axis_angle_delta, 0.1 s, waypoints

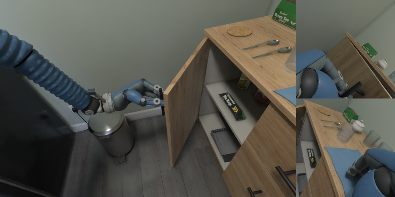R 682 -299 836, 0 0 -100, 100 0 0, 154, tips 26 -17 196, 37 167 199, 7 168 200, -22 168 194. L 752 157 679, 17 -97 -16, -99 -17 0, 0, tips 25 -68 196, 35 -85 200, 7 -83 197, -22 -92 193. Camera 418 -94 1144, 49 49 -72, 59 -79 -14

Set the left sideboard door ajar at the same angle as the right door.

right position: 0.0 0.0 0.0
left position: 0.0 3.3 -0.4; rotation: 0.20 0.11 -0.97 4.3; thumb: 0.5 -2.7 -1.2; index: 0.0 2.1 -0.8; middle: 0.0 0.4 -0.2; ring: 0.0 0.5 -0.2
